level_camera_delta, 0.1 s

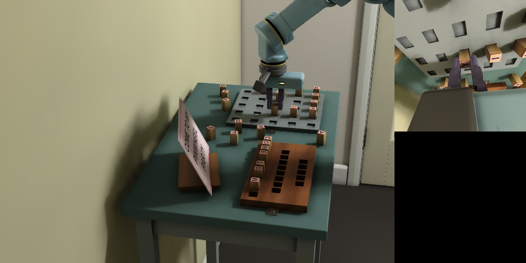R 170 655 1385, 0 100 0, 97 0 -24, 16. Camera 1516, -2 47 89, 100 4 0

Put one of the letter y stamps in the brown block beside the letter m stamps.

R500480498500500500490
